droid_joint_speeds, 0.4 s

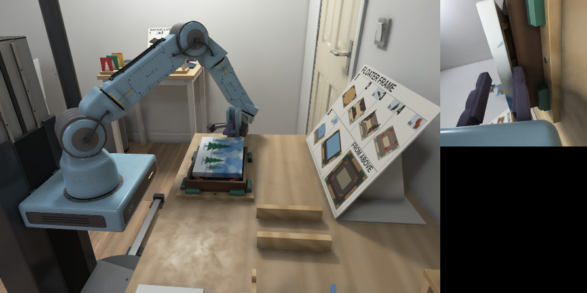R joints -40 53 -5 97 -82 127 21, 446 141 853, -26 -95 -18, 0 19 -98, 30. Torso joints 424. Camera 525 -696 1249, -11 89 -44, 99 11 -3

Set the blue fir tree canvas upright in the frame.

[-0.01, 0.08, 0.02, -0.05, 0.03, -0.01, 0.04, 0.58, 0.000]
